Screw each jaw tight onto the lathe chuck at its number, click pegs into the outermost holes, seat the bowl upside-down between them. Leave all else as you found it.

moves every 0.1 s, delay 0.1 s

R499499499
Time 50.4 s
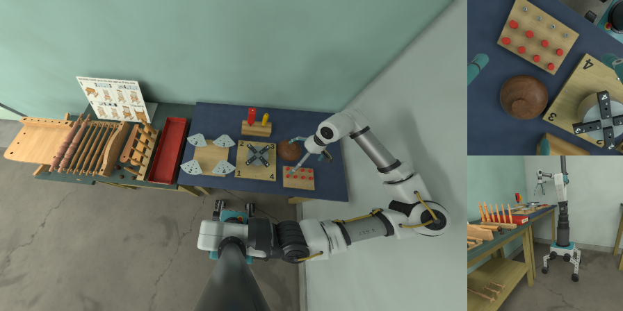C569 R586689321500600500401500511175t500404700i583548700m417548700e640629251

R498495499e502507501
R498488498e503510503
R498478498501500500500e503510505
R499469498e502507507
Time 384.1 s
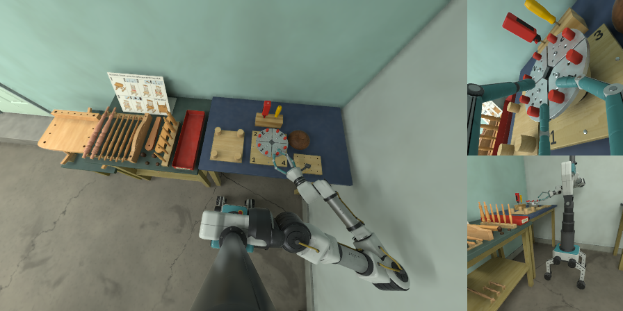C569 R568720341466531588513595471043t500474699i525513699m474514699e637672203

R506475508495500498500i507505500m492505500
R512476512491500496500m498501500
R516479516487500495500
R521482521484500493500
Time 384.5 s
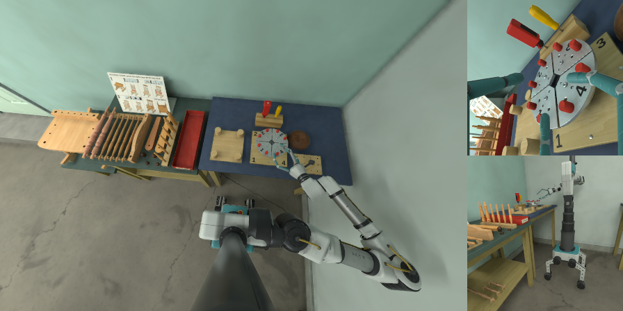C569 R571713343466536587514593467073t500458699i537521699m462522699e640663207

R523485525481500492500
R526487528479500492500
R527490529478499492500
R528493528478499492500
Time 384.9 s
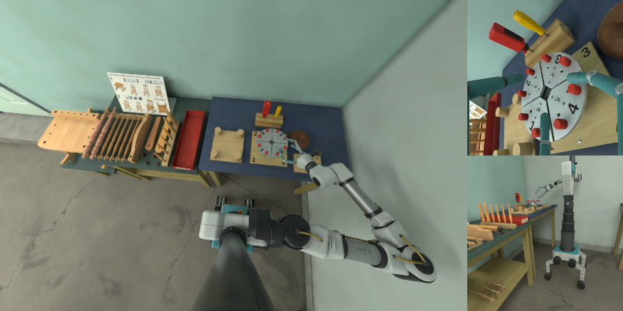C569 R579709350470555578522584450072t500458699i537521699m463521699e644654217

R528495528478499491500
R529497528477500491500
R529499529477500490500
R530502529477500490500
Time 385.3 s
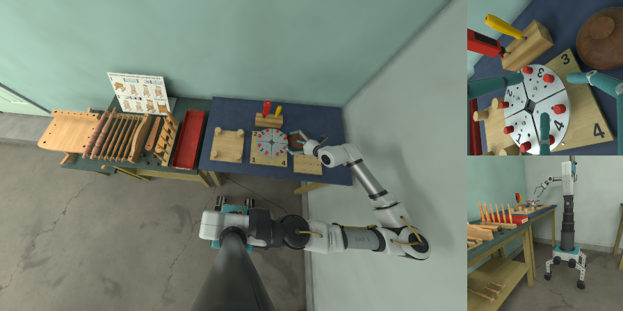C569 R589710358475575562529567431072t500458699i537521699m463521699e646654233

R529504529477500490500
R529507528477500490500
R529509529478500490500
R529513529478500490500
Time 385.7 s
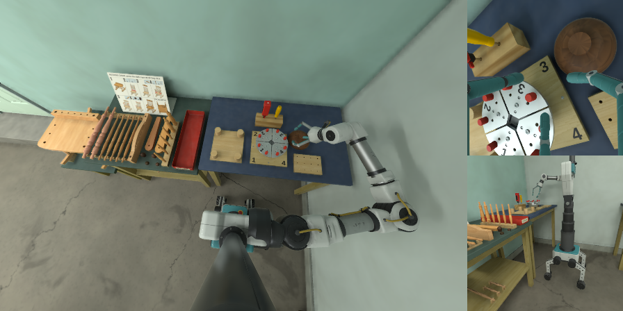C569 R599712366483590541535544417072t500458699i537521699m463521699e645654254

R529516528478500490500
R528521527478500491500
R526526526479500491500
R522532522483500492500
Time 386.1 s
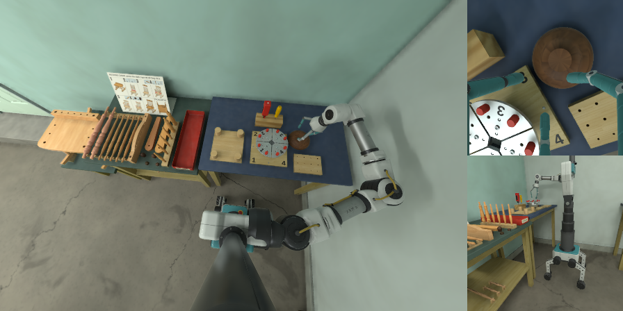C569 R609718373492598517539519410072t500458699i537521699m463521699e639653275

R517536516487500493500
R511534509
R505527504
R501517501
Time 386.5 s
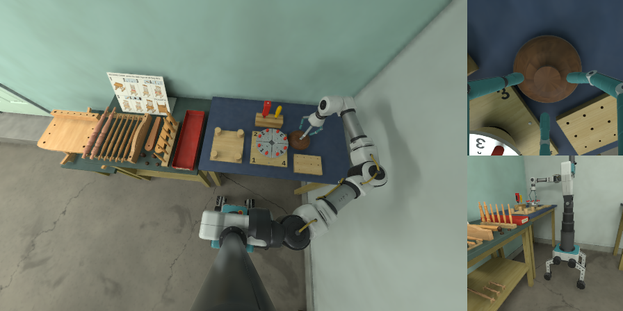C569 R616729378499600500540501408072t500458699i537521699m463521699e631655289

hold
hold
hold
hold
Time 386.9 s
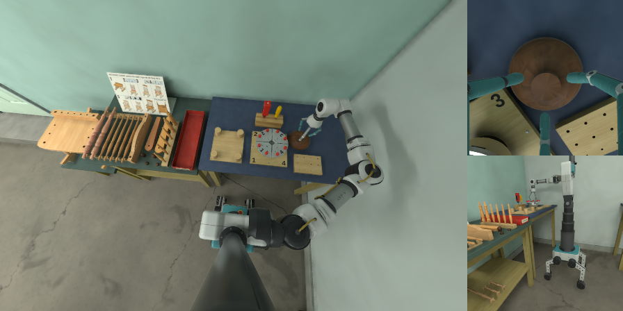C569 R617734378500600500540500408072t500458699i537521699m463521699e631656290

hold
hold
hold
R499498498
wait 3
R499505499t500501500i499499500m501500500
R500511500t500505500i496497500m504498500
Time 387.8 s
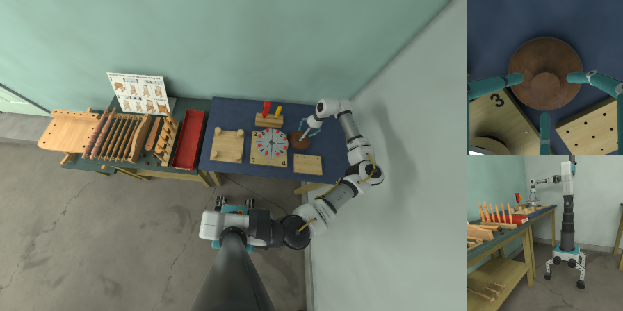C569 R617734378500600500540500408072t500458699i537521699m463521699e631656289

R500515500
R500513500t500505500i496498500m504498500
R499508499t500505500i496498500m504498500
Rt500505500i496498500m504498500
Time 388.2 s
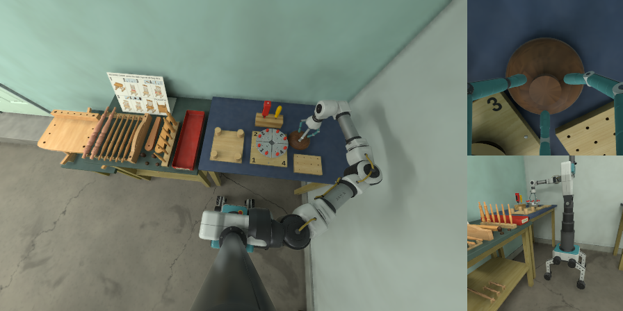C569 R617738378500600500540500408063t500463700i533519699m466519699e631658290

Rt500505500i496498500m504498500
R499499499t500505500i496498500m504498500
Rt500505500i496497500m504498500
Rt500505500i496497500m504498500
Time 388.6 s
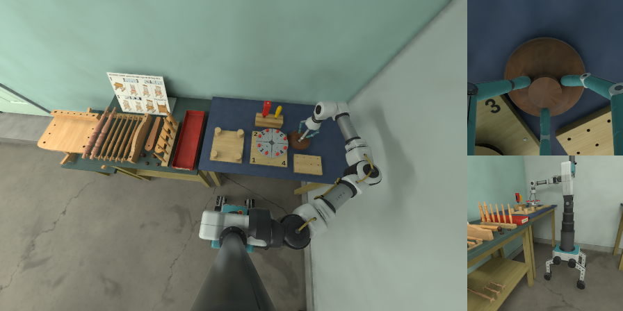C569 R617739378500600500540500408051t500470700i528516700m471517699e631658290

Rt500499500i496497500m504497500
Rt500499500i499500500m504497500
Rt500505499i495497499m504498499
Rt500514496i485491495m514492495
R499497499t500522494i474486491m525486492
R499494499t500523493i471483489m528484490
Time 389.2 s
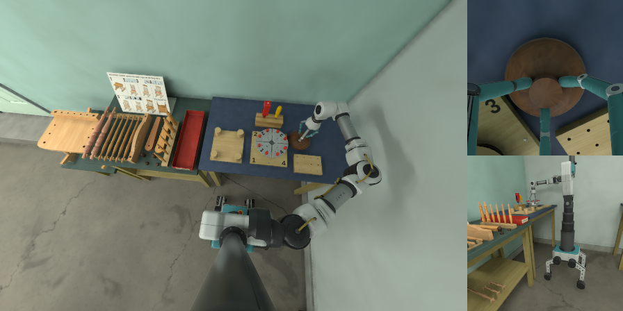C569 R617739378500600500540500408043t500473699i525514700m475514699e631658290

R499490499i471483489
R499488499
R498490499t500521494
hold
